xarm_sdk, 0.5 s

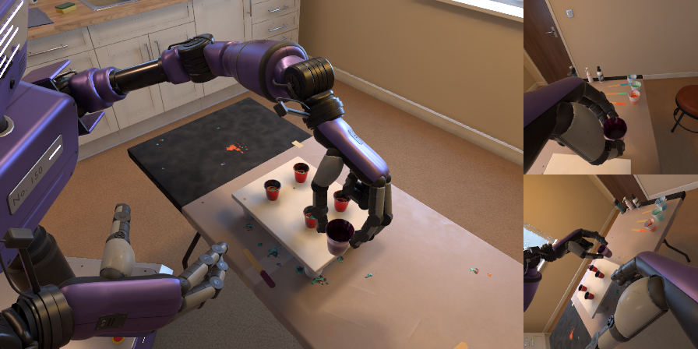R 649 -252 1058, -1 97 -26, 91 -10 -41, 168, tips 26 -18 216, 37 182 218, 7 183 219, -22 184 213, -49 181 180. L 987 -141 974, -15 -39 -91, -93 37 -1, 49, tips 26 -44 217, 41 -121 219, 11 -118 218, -17 -75 98, -39 -73 89. Camera 869 -696 1617, -7 75 -66, 100 9 -1
right.set_servo_cartesian([648.8, -251.9, 1058.2, -122.4, -60.8, 29.8])
right.set_gripper_position(850)
right.move_thumb(26.2, -18.5, 216.2)
right.move_index(36.9, 182.3, 218.3)
right.move_middle(6.9, 183.1, 219.3)
right.move_ring(-21.9, 183.8, 212.8)
right.move_little(-49.1, 180.7, 180.0)
left.set_servo_cartesian([986.8, -141.0, 974.4, -179.6, -25.0, -111.6])
left.set_gripper_position(248)
left.move_thumb(26.2, -44.4, 217.2)
left.move_index(41.4, -121.1, 219.1)
left.move_middle(11.2, -118.3, 218.5)
left.move_ring(-17.3, -75.0, 98.0)
left.move_little(-38.5, -72.9, 88.6)

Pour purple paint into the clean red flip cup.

right.set_servo_cartesian([648.6, -251.9, 1058.5, -122.7, -60.9, 30.0])
left.set_servo_cartesian([1033.9, -27.2, 989.0, -179.5, -20.3, -104.7])
left.set_gripper_position(173)
left.move_thumb(27.1, -52.6, 215.9)
left.move_index(41.4, -117.2, 218.4)
left.move_middle(10.8, -115.8, 217.8)
left.move_ring(-17.5, -75.4, 97.8)
left.move_little(-37.6, -72.4, 89.3)
